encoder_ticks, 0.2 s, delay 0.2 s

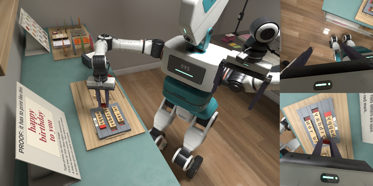R joints 97 52 -86 99 -84 99 9, 467 -268 90, -1 -1 -100, 63 -78 0, 29. L joints 155 56 -104 108 -41 116 -120, 280 265 335, 0 0 -100, 0 -100 0, 128. Torso joints 254. Base. Camera 928 330 779, -61 -48 -63, -64 76 5
3147,2639,1068,3178,1088,3171,2152,29,3809,2681,868,3278,1580,3365,679,128,254,0,0,2048

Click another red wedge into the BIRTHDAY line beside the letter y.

3133,2428,1076,3045,1073,3161,2009,1,3809,2681,868,3278,1581,3364,680,128,255,0,0,2048
